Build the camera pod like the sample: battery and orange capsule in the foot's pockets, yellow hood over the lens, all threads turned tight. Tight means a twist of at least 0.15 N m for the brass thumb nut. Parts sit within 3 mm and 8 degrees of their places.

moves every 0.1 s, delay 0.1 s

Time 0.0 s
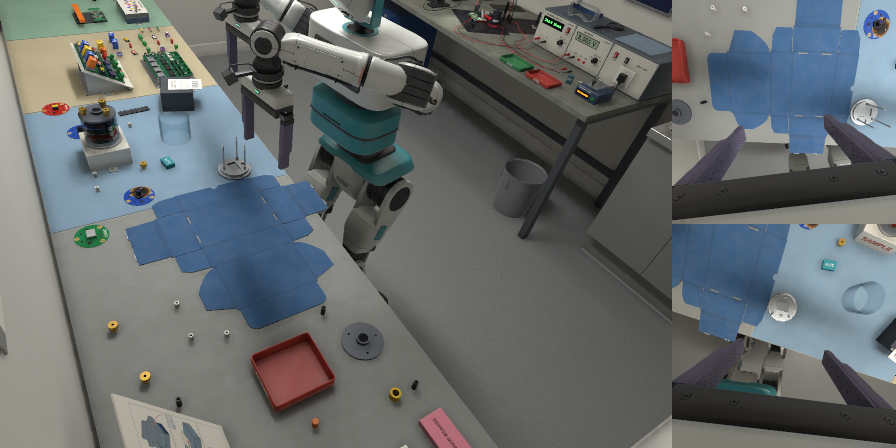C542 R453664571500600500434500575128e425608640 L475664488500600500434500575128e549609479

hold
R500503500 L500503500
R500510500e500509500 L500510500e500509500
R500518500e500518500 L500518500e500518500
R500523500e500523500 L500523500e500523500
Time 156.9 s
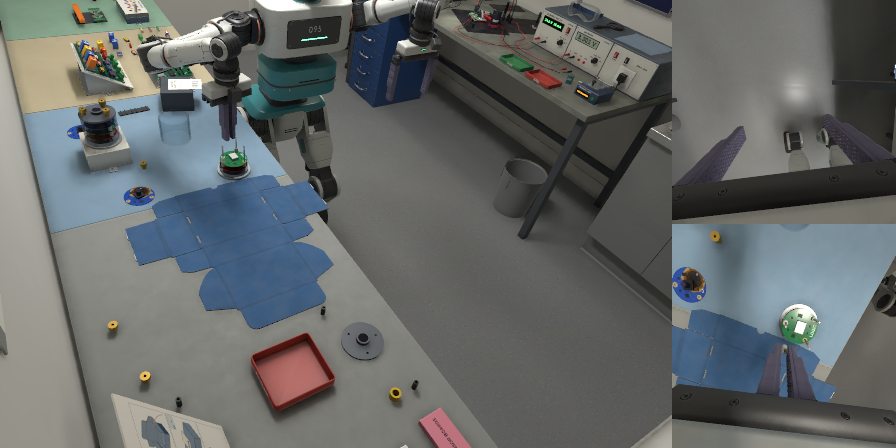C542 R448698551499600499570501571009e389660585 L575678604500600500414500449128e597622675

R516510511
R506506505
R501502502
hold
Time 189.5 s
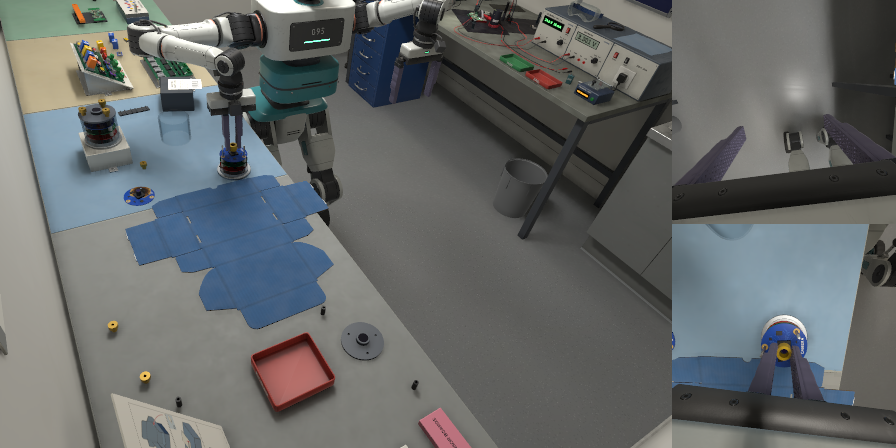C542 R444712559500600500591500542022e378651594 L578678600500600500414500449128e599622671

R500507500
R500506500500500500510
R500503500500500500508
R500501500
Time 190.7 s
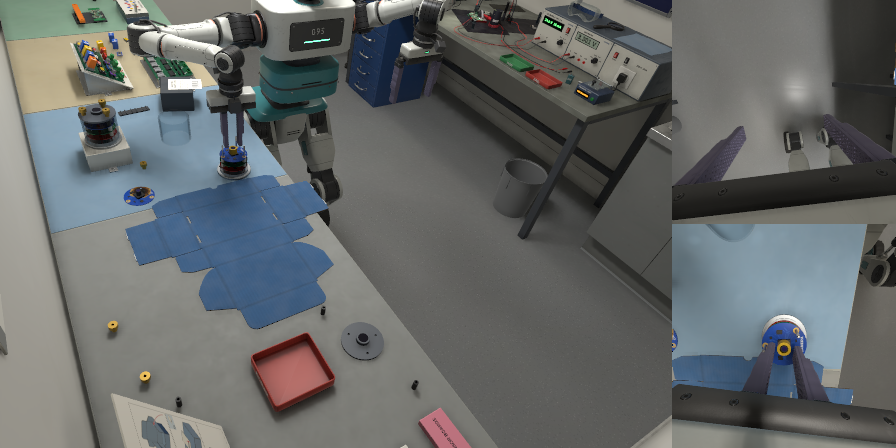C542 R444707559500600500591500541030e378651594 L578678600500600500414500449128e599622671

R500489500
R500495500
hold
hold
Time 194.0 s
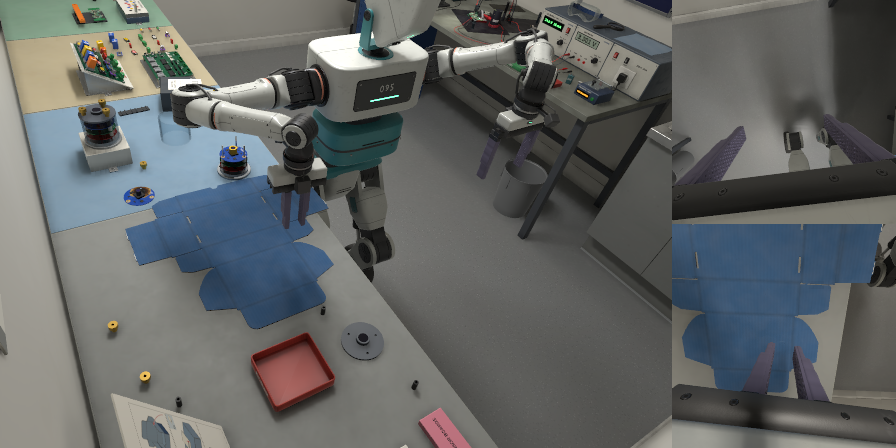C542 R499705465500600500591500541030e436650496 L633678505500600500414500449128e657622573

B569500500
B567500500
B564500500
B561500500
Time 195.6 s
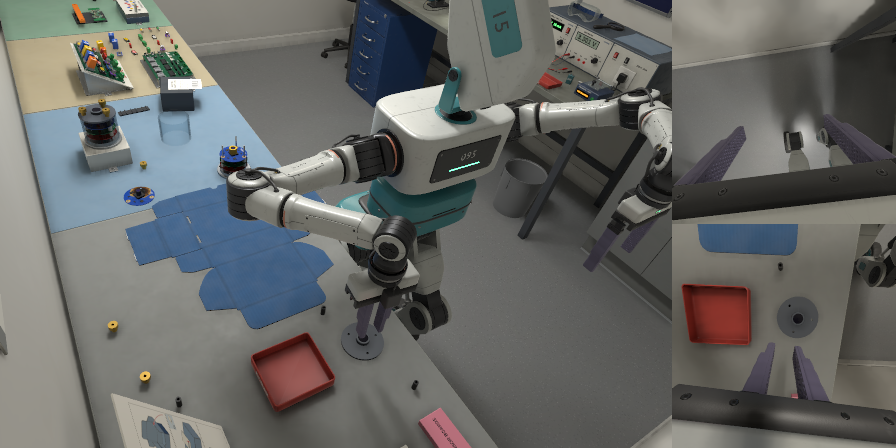C542 R539705396500600500591500541030e474650431 L673679437500600500414500449128e695622508

hold
hold
hold
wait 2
Re500492502
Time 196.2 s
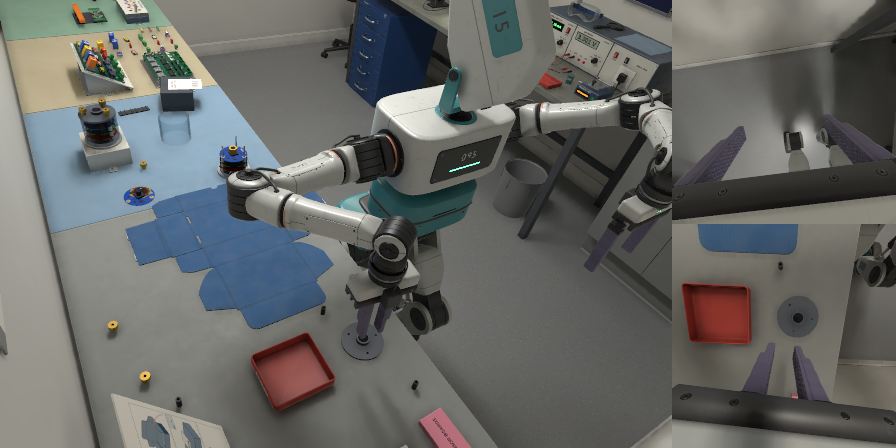C542 R539705396500600500591500541030e474650431 L673678437500600500414500449128e695622508

hold
Re500491502
Re501489502
Re500489503
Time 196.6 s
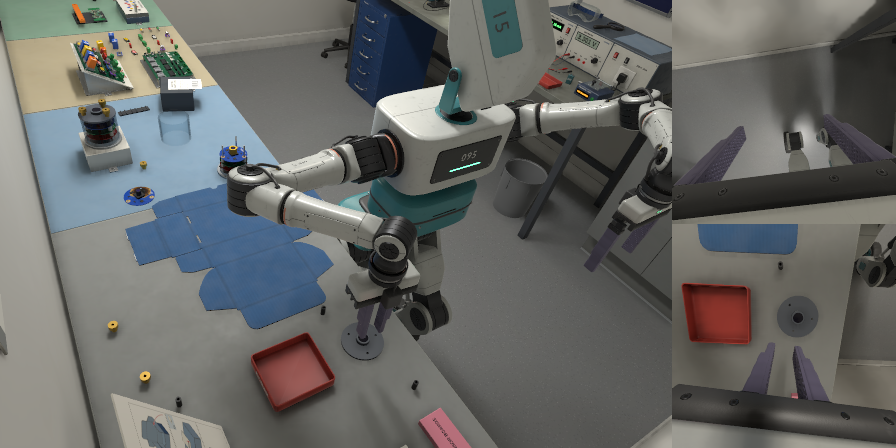C542 R539705396500600500591500541030e474645432 L673678437500600500414500449128e695622508

Re501488503
Re501488503
hold
hold
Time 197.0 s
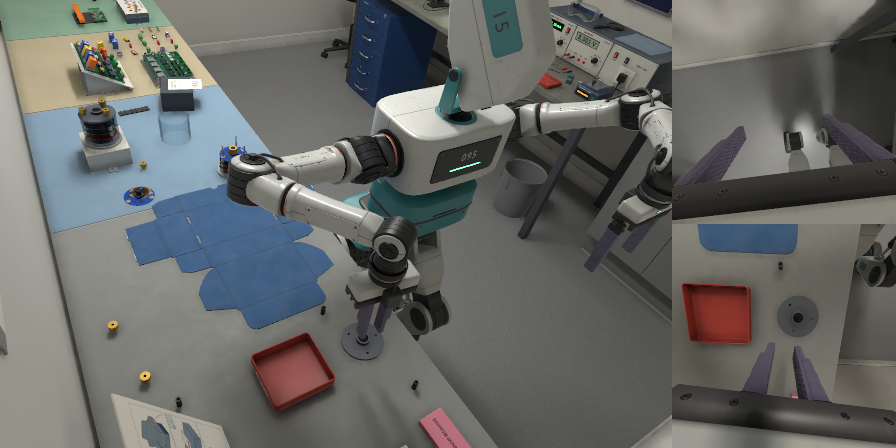C542 R539705396500600500591500541030e474641433 L673678437500600500414500449128e695622508

R500499501500500500495
R499495505500499500500
R497490512500497500500e493513504
R489487526500495500500e487530509
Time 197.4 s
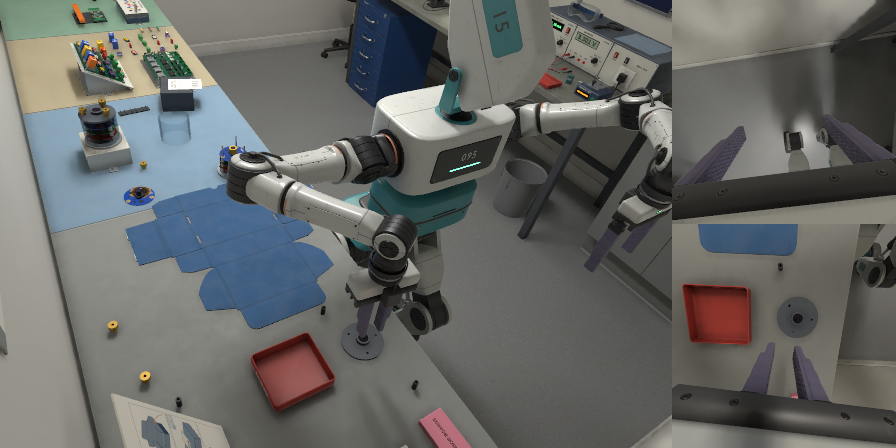C542 R539703398500600500591500542025e472644434 L673678437500600500414500449128e695622508

R482489536500495500500e484540514
R483493528500496500500
R487497515
R489500508501498501500
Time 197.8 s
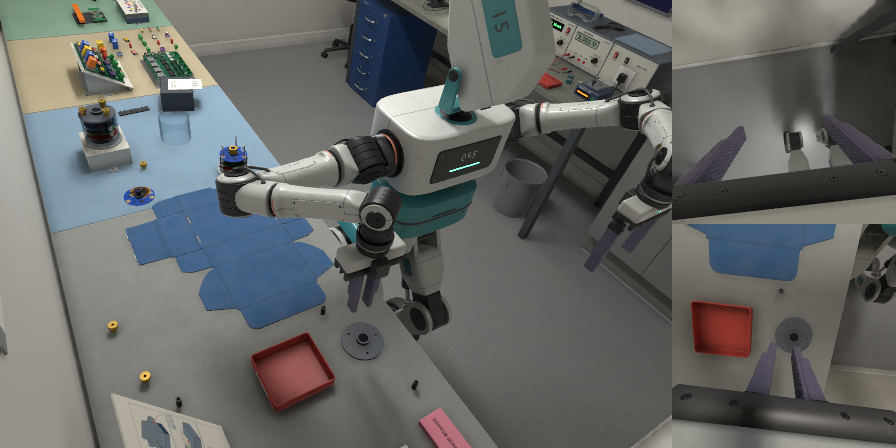C542 R532699409501600499588500548025e467658439 L673678437500600500414500449128e695622508

R489500507
R489499508501498500500
R489499508e496509508
R490500507500498500500e494504511
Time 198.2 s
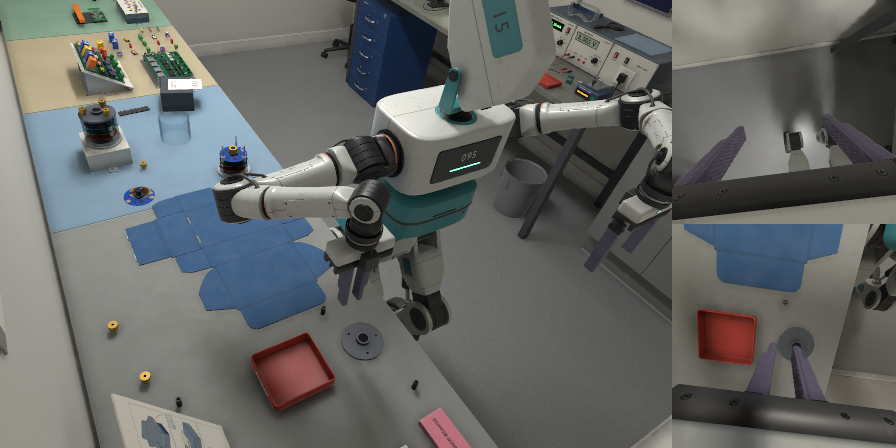C542 R527699412501600500586500551025e465664442 L673678437500600500414500449128e695622508

R490500508e494500512
R483500506501498501500e491500517
R475501504501497501500e488501524
R470502503500496500500e488501530
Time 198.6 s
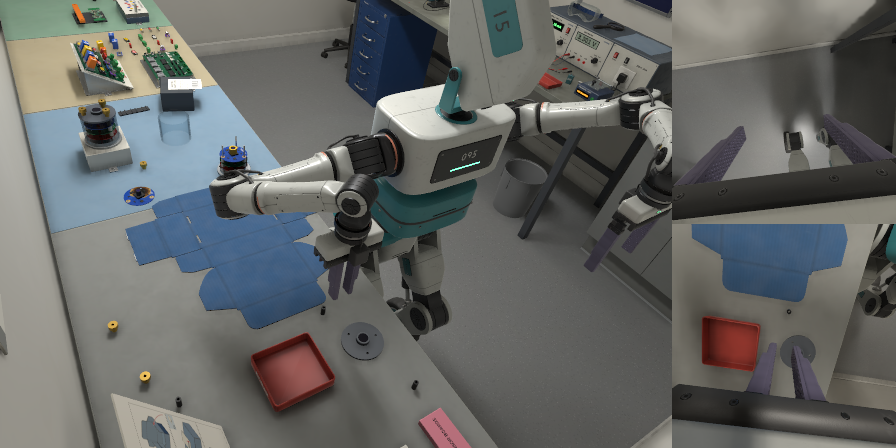C542 R520699415500600500585500553025e461664450 L673678437500600500414500449128e695622508

R466503500500495500500e490503530
R458504494500494500500e491501532
R451507487500494501500e492497531
R450508482500493501500e494489525
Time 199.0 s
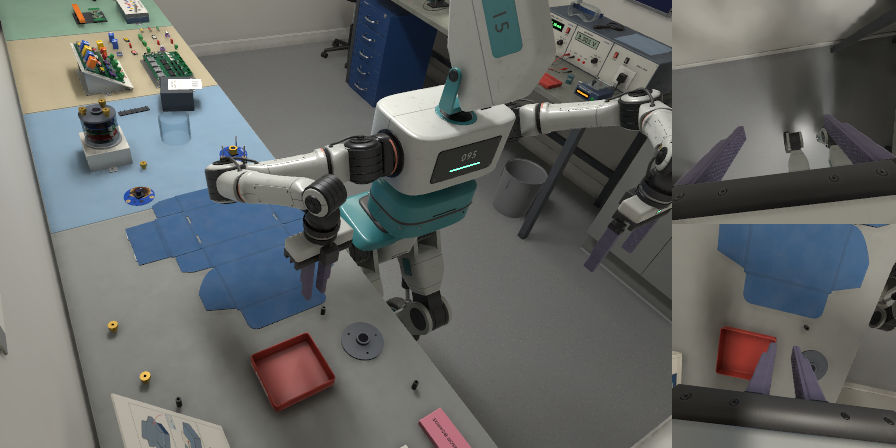C542 R503700413501600500580499560025e456664464 L673678437500600500414500449128e695622508

R451508477499493501500e496483517
R453509473499493501500e498479509 Le500500500
R455510470499493501500e500482500
R456510468499493501500e502489490
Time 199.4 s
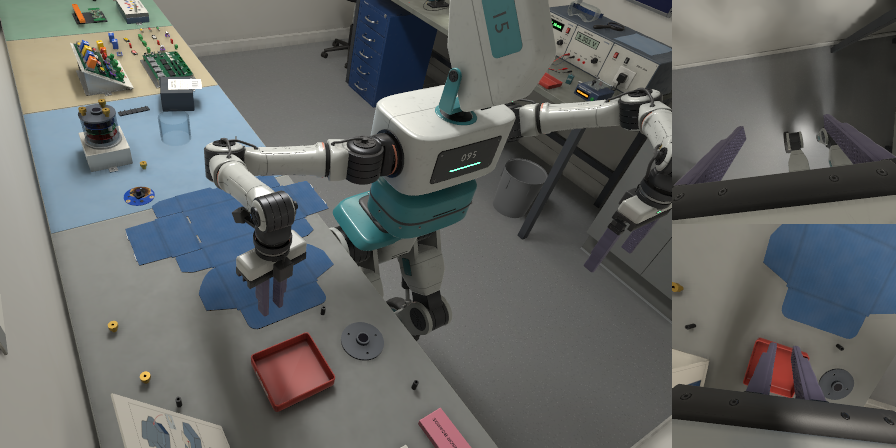C542 R482704402500600501573499568025e455657468 L673678437500600500414500449128e695622508

R458511466499493500500e503496483
R459512465499493500500e505500475
R460514464499493501500e506502471
R462515463499493501500
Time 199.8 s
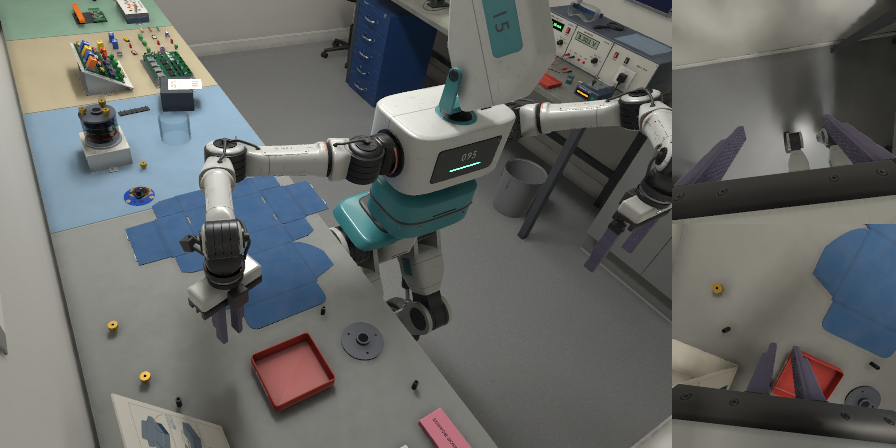C542 R464709387501600501566499575025e458656458 L673678437500600500414500449128e695622508

R464517462499493501500
R466521463499494501500
R472521468
R483519478499499502500
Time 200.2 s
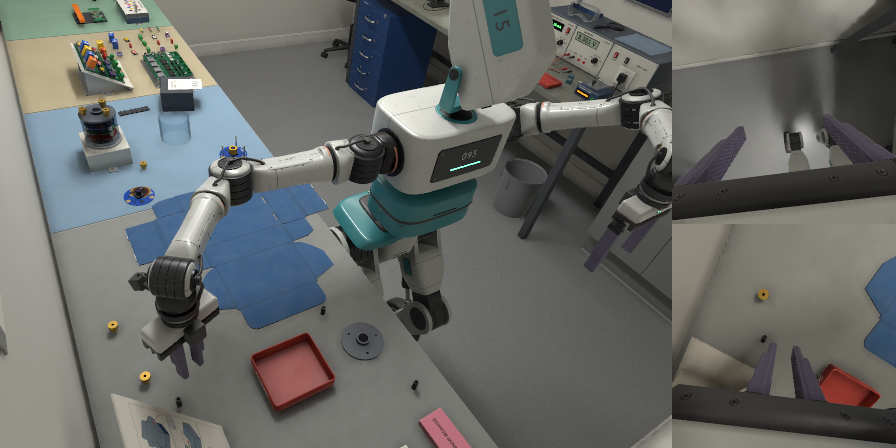C542 R449717371502600500559499581025e465657442 L673679437500600500414500449128e695622508

R492515488
R497508494
hold
hold
